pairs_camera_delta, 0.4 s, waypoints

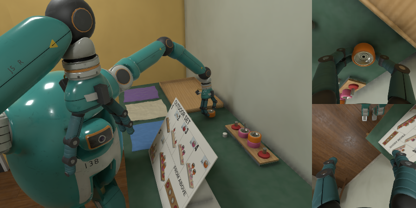R -109 81 441, 9 90 43, 57 -41 71, 126, tips 0 -75 146, 12 74 147, -12 74 147. L 320 46 1304, 21 93 29, 76 -34 55, 49, tips 0 34 145, 12 -32 147, -12 -33 147. Base. Camera 667, -9 -90 -43

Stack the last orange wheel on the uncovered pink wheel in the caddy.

R: position x=-1 y=+0 z=+0 | L: position x=+1 y=-44 z=-37 rotation rx=+0.0 ry=+0.1 rz=+0.0 grip=-15 thumb thumb_x=+0 thumb_y=-9 thumb_z=-2 index index_x=+0 index_y=+7 index_z=-1 middle middle_x=+0 middle_y=+8 middle_z=-1 | base forward=+0 left=+0 turn_left=+0.0
